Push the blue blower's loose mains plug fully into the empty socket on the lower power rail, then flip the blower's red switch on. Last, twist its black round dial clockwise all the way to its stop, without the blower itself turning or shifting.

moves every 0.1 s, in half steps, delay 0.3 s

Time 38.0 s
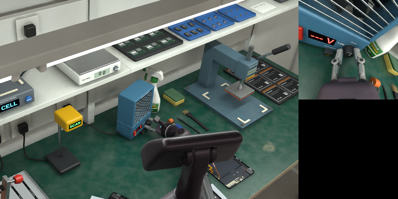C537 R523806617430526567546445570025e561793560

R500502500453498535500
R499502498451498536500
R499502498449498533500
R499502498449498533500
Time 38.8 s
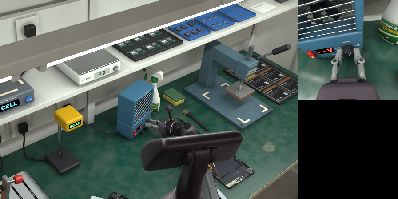C537 R523806618417526550555519581024e566793568

R498502496454492519500
R498502496464492514500
R498502496479494506500
R498502496490498503510
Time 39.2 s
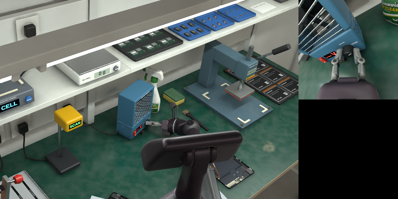C537 R523806618411526537545558568024e569793574

hold
R497500499
hold
hold
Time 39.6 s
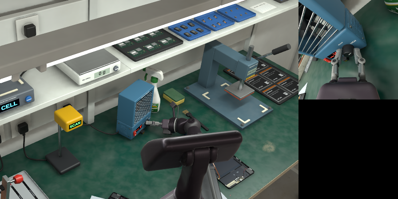C537 R523806618409527532541567561030e570793578

hold
hold
hold
hold
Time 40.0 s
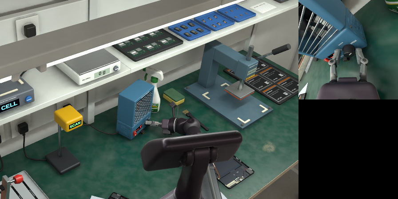C537 R523806618409527532541568561035e570793578

hold
hold
hold
hold
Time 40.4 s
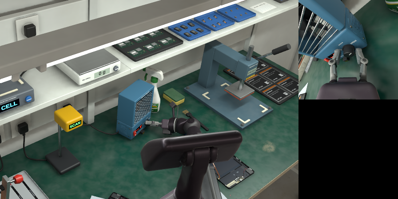C537 R523806618409527531541568561035e570793578

hold
hold
hold
hold
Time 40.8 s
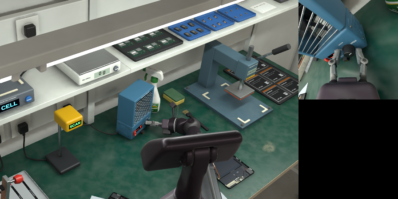C537 R523806618409527531541568561035e570793578

hold
hold
hold
hold
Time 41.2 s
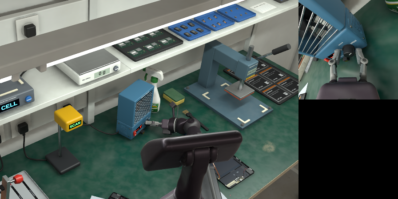C537 R523806618409527531541568561035e570793578

hold
hold
hold
R505500497
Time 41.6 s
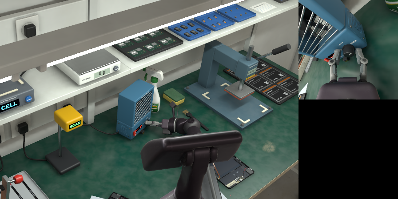C537 R523806618409527531541568561035e570793578

R513500491
R525500483
R536500477500500500507
R545500470
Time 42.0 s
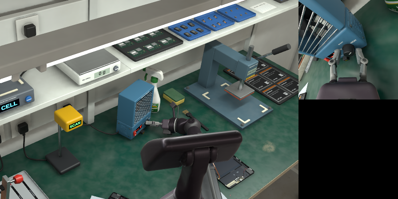C537 R524806617409527531541568561035e571793577

R554500465500500500513
R555500463
R552500466500500500503
R538500474
